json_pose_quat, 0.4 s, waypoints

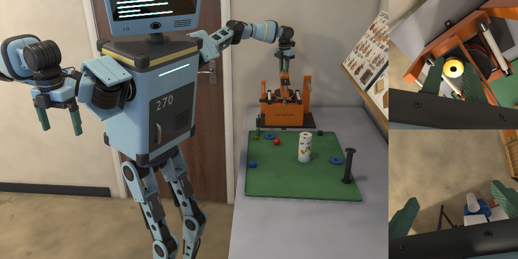R 126 -499 1234, 0 1 -100, 97 26 1, 110. L 154 843 1055, 0 0 -100, 95 -32 0, 29. Base. Camera 1004 -939 1627, -59 68 -43, 77 63 -7
{"right": {"position": [0.126, -0.499, 1.234], "rotation": [0.001, -0.610, -0.793, -0.005], "gripper": 0.110}, "left": {"position": [0.154, 0.843, 1.055], "rotation": [0.000, -0.811, -0.584, -0.001], "gripper": 0.029}, "base": [0.000, 0.000, 0.000]}

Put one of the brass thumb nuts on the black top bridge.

{"right": {"position": [0.126, -0.498, 1.234], "rotation": [0.000, -0.610, -0.793, -0.004]}, "left": {"position": [0.155, 0.844, 1.051], "rotation": [0.000, -0.802, -0.598, -0.001], "gripper": 0.044}}
